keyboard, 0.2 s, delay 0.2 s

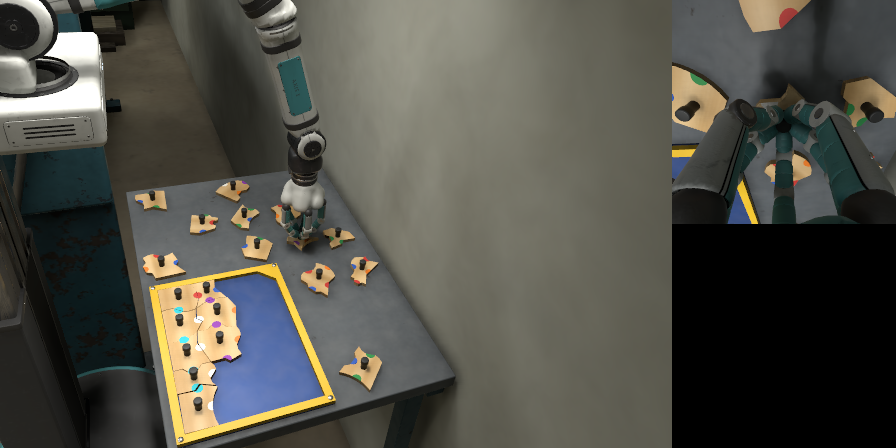R -12 863 1069, 0 100 0, 81 0 -58, 11, tips 0 -14 146, 13 -4 146, 8 11 146, -8 11 146, -13 -4 146. Base. Camera 1751, 5 62 79, 100 -9 0

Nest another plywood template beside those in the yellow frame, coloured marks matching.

> a12 r12 s39 q5 x11 thumb 0 1 -1 index -2 0 -1 middle -1 -1 -1 ring 1 -1 -1 little 1 1 -1
